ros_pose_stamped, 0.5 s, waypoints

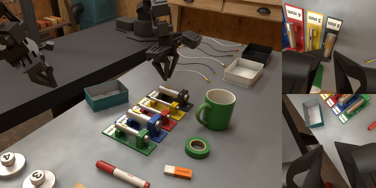R 357 -258 158, 6 41 -91, 96 -27 -6, 26. L 485 64 89, 19 3 -98, -10 99 1, 20. Camera 885 -531 476, -55 64 -54, 76 65 1
right_pose: {position: {x: 0.3573, y: -0.2581, z: 0.1579}, orientation: {x: -0.784, y: -0.583, z: -0.150, w: 0.153}}
right_gripper: {position: 0.0265}
left_pose: {position: {x: 0.4850, y: 0.0642, z: 0.0891}, orientation: {x: -0.050, y: 0.994, z: 0.008, w: 0.094}}
left_gripper: {position: 0.0198}

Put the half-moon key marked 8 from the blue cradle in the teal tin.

right_pose: {position: {x: 0.4061, y: -0.2046, z: 0.1396}, orientation: {x: -0.550, y: -0.823, z: -0.113, w: 0.089}}
right_gripper: {position: 0.0176}
left_pose: {position: {x: 0.4391, y: 0.0965, z: 0.1412}, orientation: {x: -0.026, y: 0.998, z: 0.014, w: 0.064}}
left_gripper: {position: 0.0486}
